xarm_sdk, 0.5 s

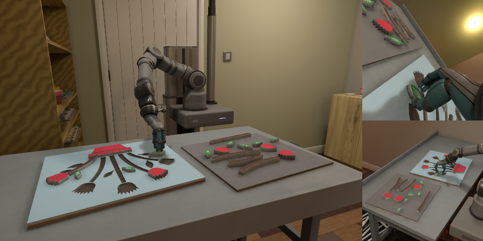R 472 -309 46, 7 -7 -99, 98 16 6, 27, tips 13 19 105, 18 59 106, 3 59 105. Base. Camera 1215 -472 329, -92 31 -24, 33 95 -2
arm.set_servo_cartesian([472.0, -309.1, 45.6, 176.6, 4.8, 99.2])
arm.set_gripper_position(286)
arm.move_thumb(12.5, 19.1, 104.5)
arm.move_index(17.9, 59.1, 105.5)
arm.move_middle(3.1, 58.5, 104.9)
base.move(0.0, 0.0, 0.0)

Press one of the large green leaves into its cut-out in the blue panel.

arm.set_servo_cartesian([459.3, -313.9, 35.1, 180.3, -0.1, 99.7])
arm.set_gripper_position(291)
arm.move_thumb(12.7, 19.1, 104.6)
arm.move_index(17.9, 59.4, 105.5)
arm.move_middle(3.1, 58.7, 104.9)
base.move(0.1, 0.0, 0.0)
